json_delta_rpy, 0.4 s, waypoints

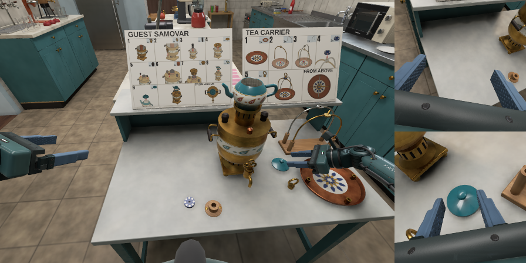R 580 -393 802, 50 65 -57, 80 -60 1, 50. L 422 294 1049, 72 -38 -58, -47 -88 0, 102. Base. Camera 114 -3 1348, 76 -2 -64, -3 -100 0

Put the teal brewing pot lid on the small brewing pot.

{"right": {"position": {"x": 16.9, "y": 21.2, "z": -29.4}, "rotation": {"roll": -0.1, "pitch": 0.5, "yaw": 0.0}, "grip": 0.40}, "left": {"position": {"x": 0.3, "y": -0.1, "z": -0.1}}, "base": {"forward": -0.2, "left": 0.1, "turn_left": 0.0}}
